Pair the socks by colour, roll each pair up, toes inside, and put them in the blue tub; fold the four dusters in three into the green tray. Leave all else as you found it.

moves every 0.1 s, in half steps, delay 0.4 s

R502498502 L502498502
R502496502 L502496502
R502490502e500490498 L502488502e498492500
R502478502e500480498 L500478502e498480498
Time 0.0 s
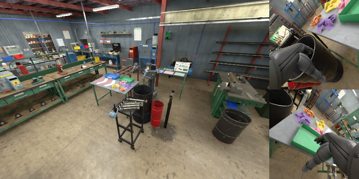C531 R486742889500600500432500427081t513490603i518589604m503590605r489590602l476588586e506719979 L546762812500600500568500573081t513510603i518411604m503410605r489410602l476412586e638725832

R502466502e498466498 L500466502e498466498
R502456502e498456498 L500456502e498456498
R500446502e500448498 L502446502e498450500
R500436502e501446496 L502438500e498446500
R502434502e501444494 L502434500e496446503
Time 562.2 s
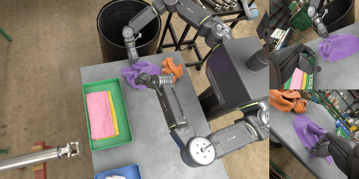C569 R515742391502600495537494407000t511537604i514543605m504537605r489538602l477540592e561663439 L526703334505600495569493428032t513483605i518439605m504438605r489438602l477436592e564650248

R504456486498512499500
R503462485498514499500t501501500i503499500m500505501r500504500l500502500
R503468485498512499500l500504500
R503480488498508499500i502498499m500504500
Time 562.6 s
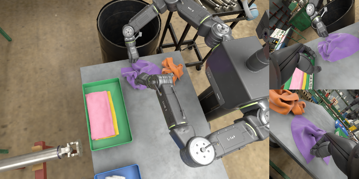C569 R515738390502600495536494407000t512536605i514543605m504537605r489538602l477540592e563661440 L526703335505600495569493428032t513483605i518439605m504438605r489438602l477436592e564650248

R504488493t500503499m500501500
Rt500502499
hold
hold
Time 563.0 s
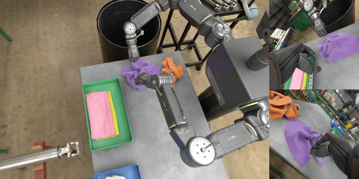C569 R515731388502600494529494404000t513536605i517544606m504540605r489541602l477542592e566660442 L526703334505600495569493428032t513483605i518439605m504438605r489438602l477436592e564650248

Rt501504499i501500500
hold
hold
hold
Rt500503499
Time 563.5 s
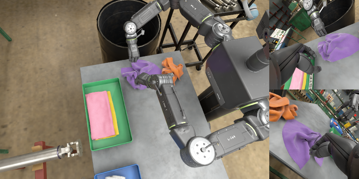C569 R515730387502600493527493404000t512534605i518541605m504541605r489542602l477544592e566659443 L526703335505600495569493428032t513483605i518439605m504438605r489438602l477436592e564650248

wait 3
R503500499502500501500i500501500m500501500
R503504499503498502500t500497500i501507502m499506501r500506501l499505501
R502506501t500485500i502519502m499514501r500515501l498512502
R502508501502496501500t500478500i501524501m500521501r500523500l500522500
R503508502502496501500t500479499i499520499m500521499l501521499
R503508502500494500500i498513498r501509499l499513498
R503510502500494500500t501495499i499506498m500507499r500506499l501506499
R503510502500494500500
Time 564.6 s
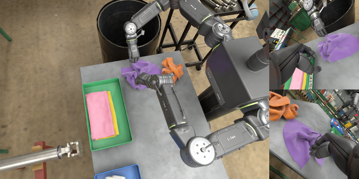C569 R515730387501600494528494404005t512530605i519548607m503547606r489548603l476549593e566660442 L526703335505600495569493428032t513483605i518439605m504438605r489438602l477436592e564650248

R503508502i500500499
R503508502502496501500
R503512499
R503520499
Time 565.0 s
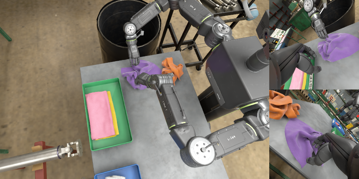C569 R515732388501600495531494405045t512510604i518568606m503568605r490566602l476570592e565660442 L526703335505600495569493428032t513483605i518439605m504438605r489438602l477436592e564650248

R503524499
R503524499
R503520499500500500500e485502490
R503518499
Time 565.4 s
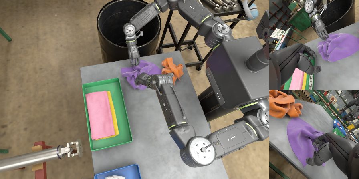C569 R515734389501600495533495406046t513510604i518568605m503568605r489569602l477571592e564661441 L526703335505600495569493428032t513483605i518439605m504438605r489438602l477436592e564650248

hold
hold
hold
hold
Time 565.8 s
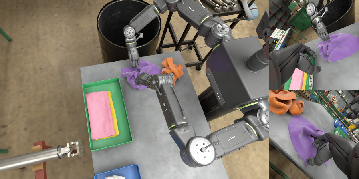C569 R515739389502600495534495406046t513510604i518568605m503568605r489569602l477571592e563662440 L526703335505600495569493428032t513483605i518439605m504438605r489438602l477436592e564651248

R502500497
R502502497
R502504497
R503504499
R503504499
hold
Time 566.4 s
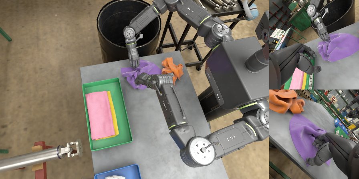C569 R515740389502600495533495406046t513510604i518568605m503568605r489569602l477571592e562662440 L526703335505600495569493428032t513483605i518439605m504438605r489438602l477436592e564651248

hold
hold
hold
R501500498t500500501
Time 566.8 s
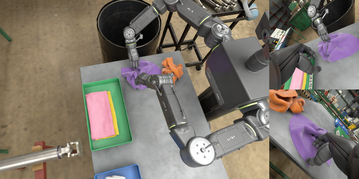C569 R515741388502600495533495406046t513510604i518568605m503568605r489569602l477571592e562662439 L526703335505600495569493428032t513483605i518439605m504438605r489438602l477436592e564651248

R501502498
hold
R503504499t499500500
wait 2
Rt499505500i500495500m500495500r500495500l500496500
hold
Ri500495500m500495500r500495500l500496500
Rt500504500i500495500m500495500r500495500l500496500
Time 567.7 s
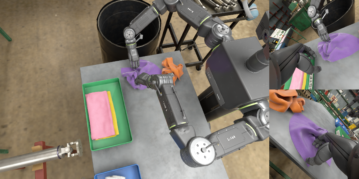C569 R515741388501600496533495406046t513510605i518568605m503568605r489569602l477571592e562662439 L526703334505600495569493428032t513483605i518439605m504438605r489438602l477436592e564651248

Rt500505500i500495500m500495500r500495500
Ri500495500m500495500r500495500l500496500
Rt500505500i500495500m500495500r500495500l500496500
Rt500505500i500495500m500495500r500495500l500496500
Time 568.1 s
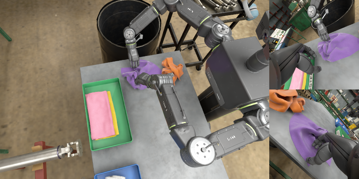C569 R515741389501600496533496406038t513512605i518562605m503562605r489563602l477565592e562662439 L526703335505600495569493428032t513483605i518439605m504438605r489438602l477436592e564651248

Rt500506500i500495500m500495500r500495500l500496500
Rt500506500i500495500m500495500r500495500l500495500
Rt500506500i500495500m500495500r500495500l500495500
R504502498t500507500i500495500m500495500r500495500l500495500
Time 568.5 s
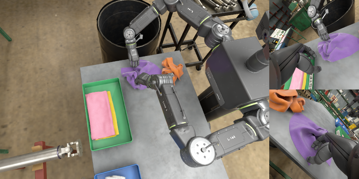C569 R515741389501600496533496406028t513515605i518556605m503556605r489556602l477560592e562662439 L526703334505600495569493428032t513483605i518439605m504438605r489438602l477436592e564651248

Rt500507500i500495500m500495500r500495500l500494500
Rt500508500i500494500m500495500r500495500l500494500
R503504499t500507500i500494500m500495500r500495500l500494500
Rt501507499i500494499m500495499r500495500l500494500
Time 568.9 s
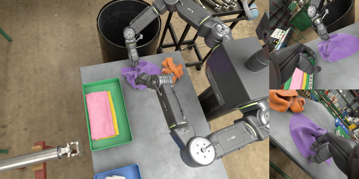C569 R515741388501600496533495406019t512519605i518551605m503551605r489551602l477555592e562662439 L526703334505600495569493428032t513483605i518439605m504438605r489438602l477436592e564651248

Rt501507499i500494498m500494499r500495500l500494500
Rt501507500i500495499m500495500r500494500l500494500
Rt501502500m500495500l500495499
Rt501507498i499498499m501498499
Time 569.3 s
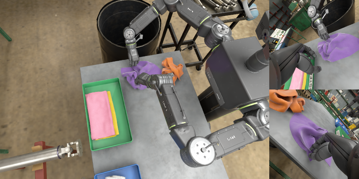C569 R515741388501600495533495406005t512527605i518544606m503545606r489545602l477548592e562662439 L526703335505600495569493428032t513483605i518439605m504438605r489438602l477436592e564651248

Rt501513496i498494498m501496498
Rt502515495i498493497
Ri499492497
hold
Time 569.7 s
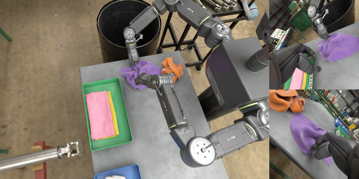C569 R515741388501600495533495406000t512528605i519542605m503540606r489538602l476541592e562662439 L526703334505600495569493428032t513483605i518439605m504438605r489438602l477436592e564651248

hold
hold
hold
hold
R504504498
hold
hold
R503504499m500497498
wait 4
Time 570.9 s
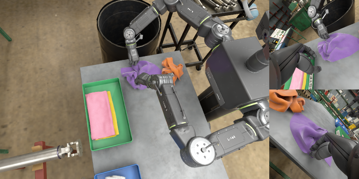C569 R515741388501600495533495406000t512531605i518542605m504540606r489538602l476540591e562662439 L526703334505600495569493428032t513483605i518439605m504438605r489438602l477436592e564651248

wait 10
R502492497t502517494i499490496m501495498
R502478494t502518493i499489495
R502462489498502499500t502518493e505484503
R504452486498506499500t502518493m500495497
R505448484498510499500i495491496
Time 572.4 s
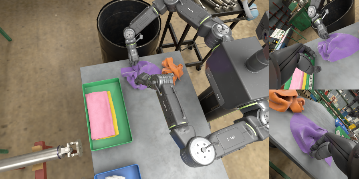C569 R515741388501600495533495406000t512531605i518542606m503540605r489538602l476540591e562662439 L526703334505600495569493428032t513483605i518439605m504438605r489438602l477436592e564651248

R505450482498512499500
R503454481498512499500
R503462481497512498500
R501474487i500488495
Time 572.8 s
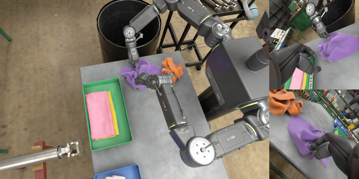C569 R515736387502600495532494405000t512533604i522540605m504540605r489538602l476540591e564659441 L526703334505600495569493428032t513483605i518439605m504438605r489438602l477436592e564650248

hold
hold
hold
hold
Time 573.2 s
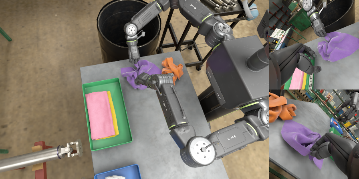C569 R516728384502600493525493403000t511534604i516543606m504540605r489538602l476540591e566658442 L526703335505600495569493428032t513483605i518439605m504438605r489438602l477436592e564650248

R505482489499506502500 L509494479502498501500t500503500i500497500m500497500r500497500l500497500
R507466481497514501500 L513488461502494501500
R510450470494520501500 L518482443503492502500
R510444466494522501500 L519480436502490504500
R508440462493524500500 L520480432502490504500
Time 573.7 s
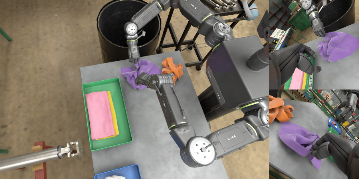C569 R515727383502600493524492403000t511533604i517543606m504540605r489538602l476540591e566658442 L526703334505600495569493428033t513483605i518438605m504438605r489438602l477436592e564650248

R506436461493526500500 L519480429501490503500
R507432457493528500500 L519480426502488501500
R507430452493530500500 L520478425503488502500e550490437
R507428448493532500500e509484504 L521478423502486504500e553488439
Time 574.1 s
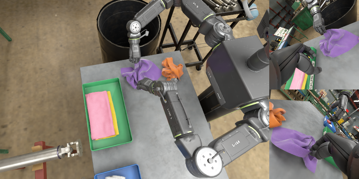C569 R517718378500599490511490401000t511533604i517543606m504540605r489538602l476540591e570656445 L529700324503600497573496432038t513486605i518436605m504435605r489435602l477433592e569649238

R509426446491532499500 L521478423503486502500e557490441
R508424443489532502500 L521476423507486500500
R507426441486530503500 L519478422514488497500
R506424435485530505500 L516478423518488495500
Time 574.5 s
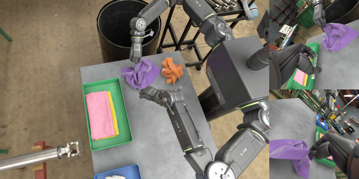C569 R517707370498599486493486401000t511534604i517543606m504540605r489538602l476540591e573655447 L532696311501600499578499437038t513486605i518436605m504435605r489435602l477433592e578648227

R504424431485530505500 L513478420520486494500
R503424428485530505500 L512480422520486494500
R503426428485530505500 L508480424523486494500
R502428427484530506500e471456474 L506482428523486494500
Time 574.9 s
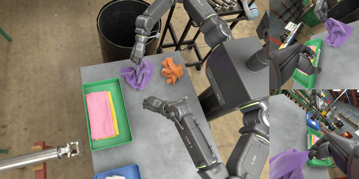C569 R518695361494598481477480405000t512534604i517543606m504540605r489538602l476540591e573653447 L534693300501600505582502443038t513486605i518436605m504435605r489435602l477433592e586647218

R501428429486530507500 L504482431523486494500
R501426429486528507500 L505484437522486495500
R501426432486528507500 L503486440522486495500
R501426436486526507500 L501490446525486495500
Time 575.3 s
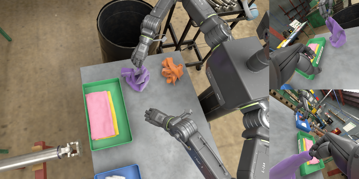C569 R518682349488596475461472412000t512534604i517543606m504540605r489538602l476540591e570649445 L536690287504598518586506450038t513486605i518436605m504435605r489435602l477433592e600651209

R501428439485524509500 L498490451528486494500
R499430442486522510500 L498492456528486494500
R500434445486522510500 L497494457528486494500
R498436448488520511500e474458452 L496494462527488496500
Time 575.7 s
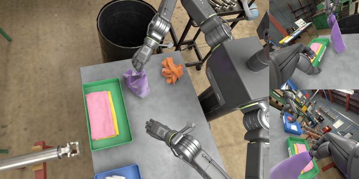C569 R517670337479593470449464422000t512533604i517543606m504539605r489538602l476540591e565640439 L536687277505595532591509459038t513486605i518436605m504435605r489435602l477433592e611653204

R498438451488518511500e478458453 L494496465525488495500
R498440456489518510500 L493496470524488496500
R498444458489516510500 L494496472522488495500
R498448463490516508500 L494496477521490497500
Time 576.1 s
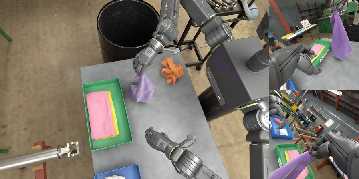C569 R516657325469589467440454434000t512533604i517543606m504539605r489538602l476540591e558631430 L535685268505587549594512469038t513486605i518436605m504435605r489435602l477433592e620657202

R499456468492514509500 L493498481518492497500
R500470478 L496500488513494499500
R501484491
L502498501
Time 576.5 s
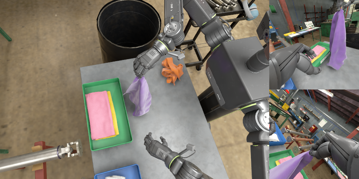C569 R515648318461585465437448442000t512533604i517543606m504539605r489538602l476540591e556626424 L534685264503580560596513476038t513486605i518436605m504435605r489435602l477433592e623658201

hold
hold
hold
hold
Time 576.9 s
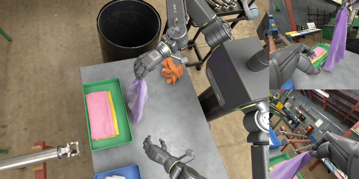C569 R514643315457583465436445447000t512533604i517543606m504539605r489538602l476540591e554622419 L533685262502575566597514481038t513486605i518436605m504435605r489435602l477433592e624659201

L502500504
R502500504
hold
L502498504
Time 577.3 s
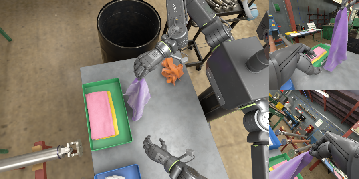C569 R514643315457583465436444447000t512533604i517543606m504539605r489538602l476540591e554622419 L533684262502576565597514481038t513486605i518436605m504435605r489435602l477433592e624659201

hold
hold
hold
B499500500
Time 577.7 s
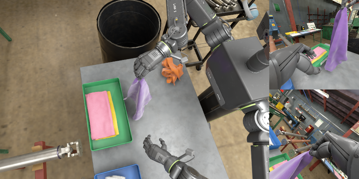C569 R514643315457583465436444447000t512533604i517543606m504539605r489538602l476540591e554623419 L533685262502576565597514481038t513486605i518436605m504435605r489435602l477433592e624659201

B491503500
B478507500
B463511499
B452514499
